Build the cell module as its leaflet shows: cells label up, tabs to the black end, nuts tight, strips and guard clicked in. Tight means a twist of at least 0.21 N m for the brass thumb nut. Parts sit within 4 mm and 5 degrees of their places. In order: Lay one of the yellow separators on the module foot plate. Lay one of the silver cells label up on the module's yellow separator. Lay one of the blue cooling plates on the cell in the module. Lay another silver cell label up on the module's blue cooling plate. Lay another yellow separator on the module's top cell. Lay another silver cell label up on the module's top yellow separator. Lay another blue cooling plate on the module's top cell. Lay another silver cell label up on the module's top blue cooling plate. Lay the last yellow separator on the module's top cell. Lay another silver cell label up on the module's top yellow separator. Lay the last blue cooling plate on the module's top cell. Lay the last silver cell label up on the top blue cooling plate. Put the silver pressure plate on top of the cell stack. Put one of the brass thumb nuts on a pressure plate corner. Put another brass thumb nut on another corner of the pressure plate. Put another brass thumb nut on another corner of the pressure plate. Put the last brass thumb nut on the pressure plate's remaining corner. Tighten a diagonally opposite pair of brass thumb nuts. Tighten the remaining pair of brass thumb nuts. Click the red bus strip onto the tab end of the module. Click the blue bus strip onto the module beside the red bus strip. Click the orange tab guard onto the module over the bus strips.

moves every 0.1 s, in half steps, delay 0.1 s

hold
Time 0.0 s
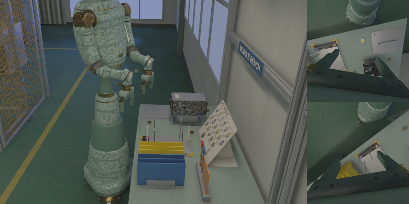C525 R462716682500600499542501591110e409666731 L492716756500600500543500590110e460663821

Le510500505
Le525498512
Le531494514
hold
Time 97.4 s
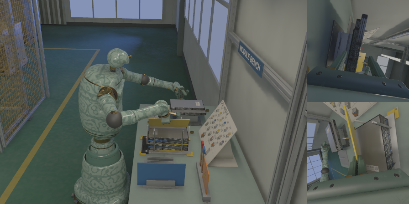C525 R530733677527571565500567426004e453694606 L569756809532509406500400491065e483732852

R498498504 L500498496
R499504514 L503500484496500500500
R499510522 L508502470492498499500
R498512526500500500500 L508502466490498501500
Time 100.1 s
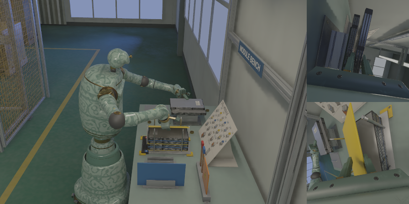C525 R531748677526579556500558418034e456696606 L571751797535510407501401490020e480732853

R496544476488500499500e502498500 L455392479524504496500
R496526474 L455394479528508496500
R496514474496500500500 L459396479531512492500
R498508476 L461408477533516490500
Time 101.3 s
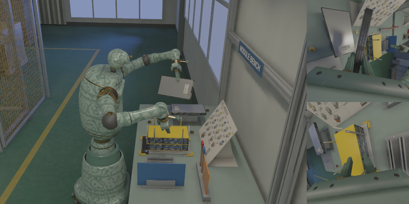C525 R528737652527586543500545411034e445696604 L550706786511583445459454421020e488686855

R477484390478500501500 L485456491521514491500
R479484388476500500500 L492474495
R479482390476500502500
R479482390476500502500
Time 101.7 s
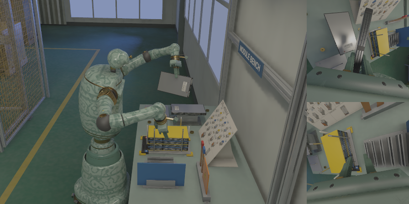C525 R524733628527592529500530405034e439698603 L548702785512587453453463420020e489681852

R479484388476500500500
R479484388476500500500
R479482388476500502500
R479482390478500503500
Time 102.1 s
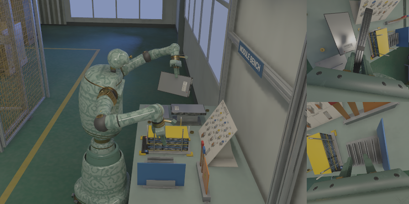C525 R521730603527595513500513401034e437698603 L548702785512587453453463420020e489681852

R480484401480500501500
R482486413480500501500
R488492443486500501500
R493496478
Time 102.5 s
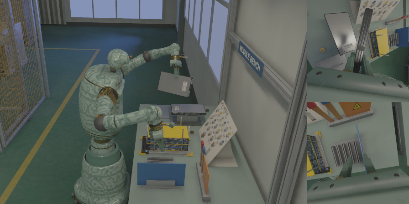C525 R518727586527596501500501400034e437698603 L548702785512587453453463420020e489681852

hold
hold
R498500500
hold
B500499499
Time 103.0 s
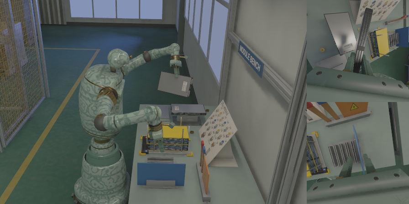C525 R518727585526596500500500400034e437698603 L548702785512587453453463420020e489681852

B502493491
B504484477
B505474463
L497494490 B507465451
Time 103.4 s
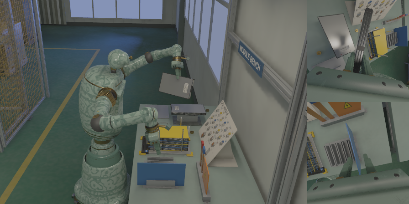C525 R509727572526597498494500400034e429698594 L552702770508587452447463423020e497681840

B509457441
B509452434
B509449429
B509449428
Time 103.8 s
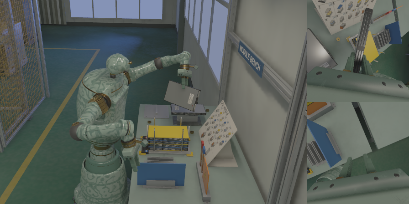C525 R476727534525597493474500403034e403698573 L558702719499587451433463435020e518681800

B509450430
B509453436
B508458443
B507467454
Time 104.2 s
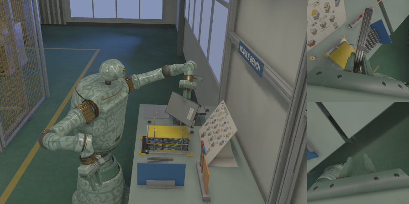C525 R437727504524597489455501410034e372698556 L553702669489588453422463450020e530681756

B505476466
B503486480
hold
hold
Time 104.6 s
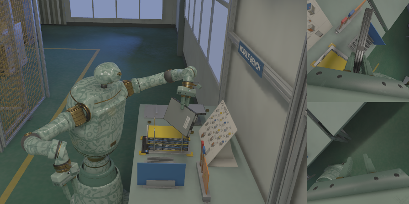C525 R422727496523596487449501414034e361698552 L549702652486587454419463455020e532681741

hold
hold
hold
hold
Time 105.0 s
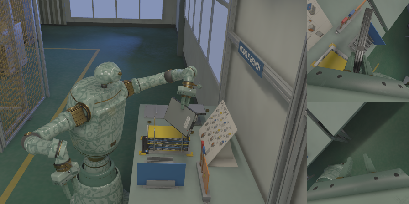C525 R422727496523596487449500414034e362698552 L550702653486587454419463455020e532681741

hold
L482494529500500498500
L464494556503502492500
L453494579505504490500
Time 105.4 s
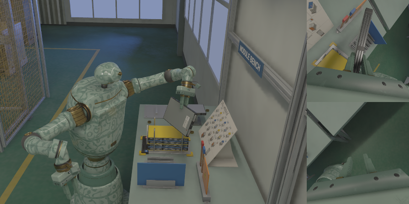C525 R422727496523597487450500414034e362698552 L546702659489588455417467455020e531682748

L446494589507504488500
L444496591507506488500
L442496590507510488500
L445496583505528488500
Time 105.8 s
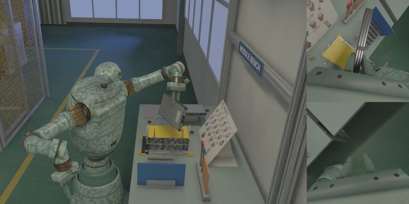C525 R422727497523596487450500414034e362698552 L534703678497592460412479458020e524683765

L449496571505548490500
L463494544502560496500
L477494517500564500500
L486496497502568502500
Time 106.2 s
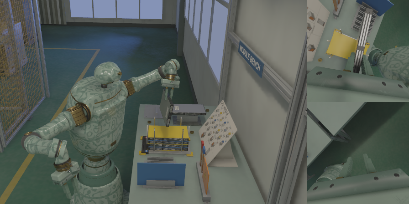C525 R422727497523596487450500414034e362698552 L526703688485593466401484499020e521685770

L493498490504568504500
L495498488505566508500e521476451
L495500488507566510500e520470445
L495502488511566511500
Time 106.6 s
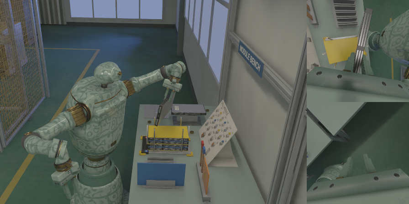C525 R422727497523596487450500414034e362698552 L525705686466593484416477548020e526680760

L497504486517564513500
L499506484521564515500
L499506482521562513500
L501506482521562513500
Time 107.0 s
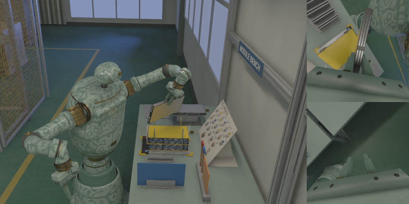C525 R422727497523596487450500414034e362698552 L525707683456588517452461578020e529671742

L501508484523562514500e479430394
L503514484525558514500e471438394
L505524484523552510500e472460402
L505548490516534505500e496502436
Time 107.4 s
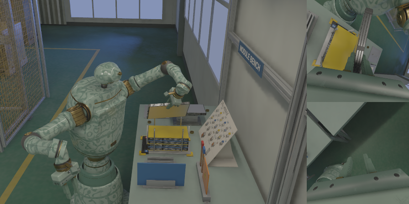C525 R422727496523596487449500414034e362698552 L526712679463578550495445583020e525660721

L502568496508514503500e518538471
L500572502506504502500
L498562504
L496532500
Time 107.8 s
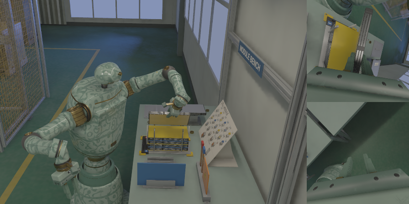C525 R422727497523596487450500414034e362698552 L527728679466577554501443582020e529670718

hold
hold
L498492502504500498500
L498494502506500498500
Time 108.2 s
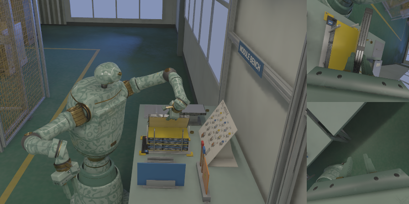C525 R422727497523596487450500414034e362698552 L527729679466577554501442582020e530670718

hold
hold
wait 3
L496492500
hold
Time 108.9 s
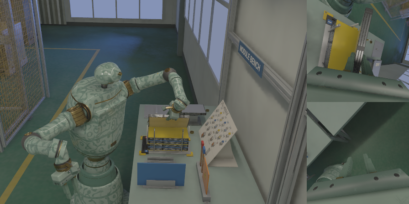C525 R422727497523596487450500414034e362698552 L527729679466576555501442581020e530670718

L498494500504500498500
L498494500
L498494500504500500500
L498496506
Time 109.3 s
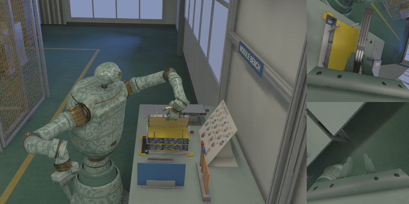C525 R422727497523596487450500414034e362698552 L527730679466576555500441581020e530670717

L499500518
L500504528
L500504530502500498500
L499502522
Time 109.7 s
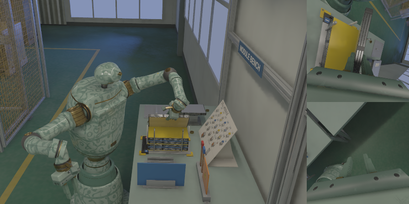C525 R422727497523596487450500414034e362698552 L527732684467577555500442581020e531671722

L497496510
hold
hold
hold
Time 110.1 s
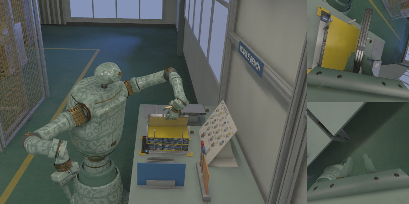C525 R422727497523596487450500414034e362698552 L527732685467577555500442581020e531672724

L498498502500502500540
L498498502500502500540
L500498502502500500527
L500498502
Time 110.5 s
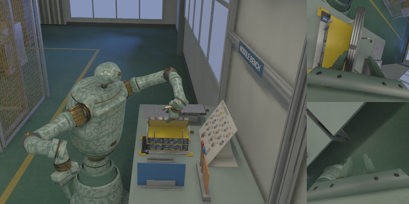C525 R422727496523596487450500414034e362698552 L527732685467577555501442581066e531672724

L500502500500500500500
L499520492498500500500
L499540484494500500500
L499550482494500500500
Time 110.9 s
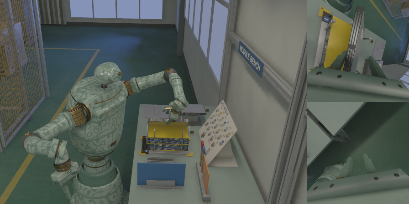C525 R422727496523596487450500414034e362698552 L526737682467578554501444583066e532675722

L499552482494500500500
L499554484494500500500
L499552488494500500500
L499544486494500500500
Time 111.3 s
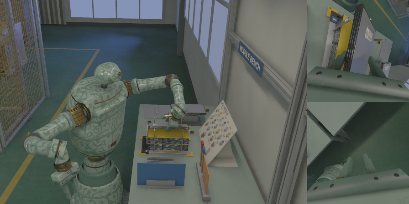C525 R422727496523596487450500414034e362698552 L527748678467580550501447585066e534683720

L499534482494500500500
L499520478
L499506480
L499490482
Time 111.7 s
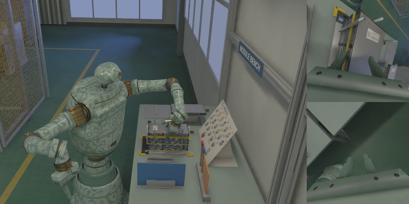C525 R422727496523596487450500414034e362698552 L527753674467581549501449586065e534687716

L499478484
L499458486
L499438488498496500500
L497430486494482498500
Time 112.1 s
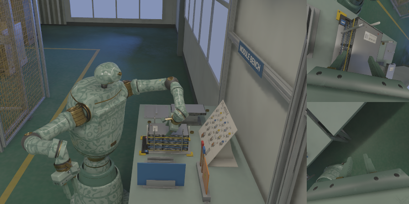C525 R422727497523596487450500414034e362698552 L527745670467581548500449586065e533682714

L495434486488464493500
L497450490483442491500
L498466496479426489500e514534589
L498472498477418486500e509544603
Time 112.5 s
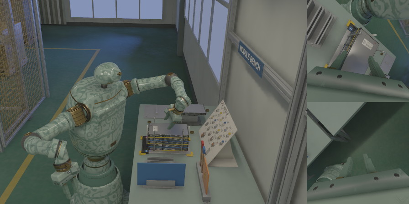C525 R422727496523596487450500414034e362698552 L526733667459589522461461584065e534683727

L502472496477416486500e502542596
L504472494479416487500
L507476492483416489500
L509478491489414491500
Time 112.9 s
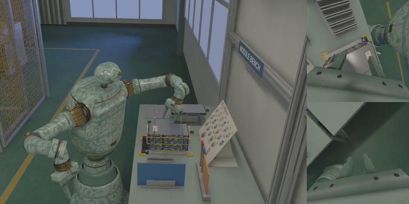C525 R422727497523596487450500414034e362698552 L527728666468593483414479547065e533690746

L513480491492412493500
L515484489494412496500
L515486487496414498500
L517486485496414506500
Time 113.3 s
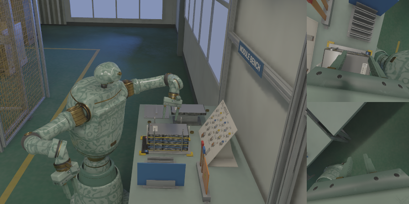C525 R422727497523596487450500414034e362698552 L530724663491593465402484485065e531692753

L519486483491414511500
L521486479489416515500
L522486477485420519500
L519488479485434517500
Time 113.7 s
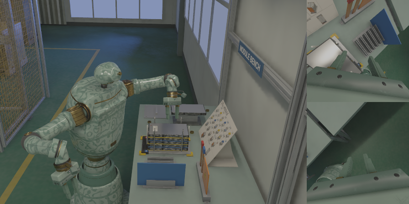C525 R422727497523596487450500414034e362698552 L535721659506590456433471432065e532694752

L515490485487452515500
L509494493491474509500
L502498498
hold
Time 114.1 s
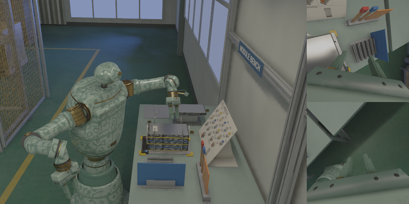C525 R422727497523596487450500414034e362698552 L537720657510587452452462421065e532695752

hold
hold
hold
L500500500
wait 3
B500502503
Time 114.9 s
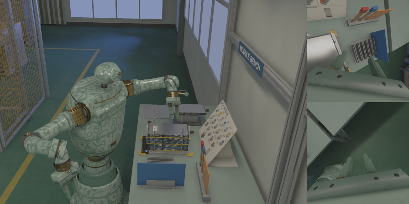C525 R422727497523596487450500414034e362698552 L537720657510587452452462421065e532695752

B498509513
B495519527
B492529541
B490538553
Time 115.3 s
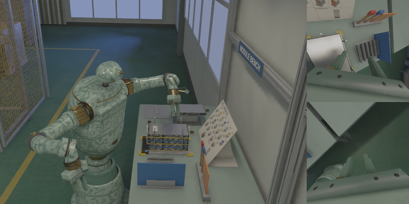C525 R439727506524596489457501410034e375698557 L541720674514587454458463417065e529695769

B488544561
B486548567
L498498502 B485550571
B486550571
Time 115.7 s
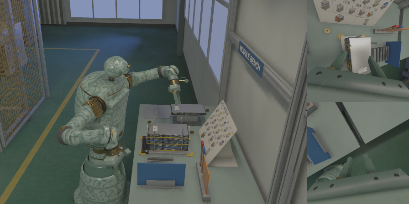C525 R479727537525597494475500403034e406698574 L546720723523587457476462411065e514695813

B487549568
B488544562
B489537553
B492529541
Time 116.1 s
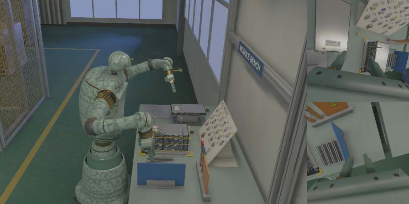C525 R511726573526597498494500400034e431698595 L541720768531587462493462408065e493695850

B495520527
B498509513
hold
hold
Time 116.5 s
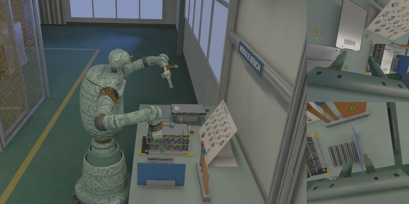C525 R518727583526597500499500400034e438698602 L538720780533587463498462408065e486695859

hold
hold
hold
hold
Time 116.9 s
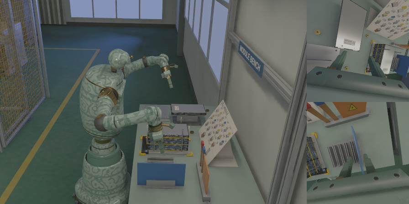C525 R518727583526596500499500400034e438698602 L538720779533587464498462407065e486695859

hold
hold
R500526504 L513512481498502504500
R500556506 L529528458495504510500
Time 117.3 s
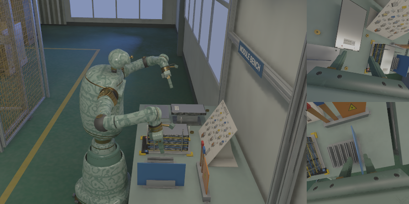C525 R518729584526596500499500400034e437698601 L539721778531587463498462408065e488695858

R500574504 L542540441495504512500
R500576506500498500500 L548544433495506514500
R498566504 L551544431493506514500
R498556502500500498500 L551546431493506514500
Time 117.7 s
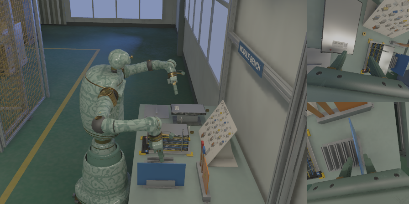C525 R518745584526597500500500400034e434701601 L550730764520589458498458409065e499700845

R498552500 L551546429493506514500
R498546500 L551546429493506514500
R498528500 L551546429493506514500
L549546431493506514500
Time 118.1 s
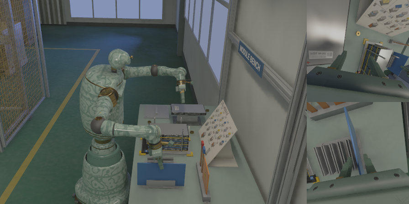C525 R518755584526596500500500400034e433701601 L561741748507588453499453412065e508705826

L542538441493504512500
L535530452495502508500
L520516473
L507504492498500500500
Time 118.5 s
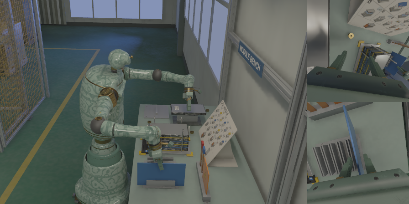C525 R518755584527596500500500400034e432701601 L569748738499587450500450413065e512706810

hold
hold
hold
hold
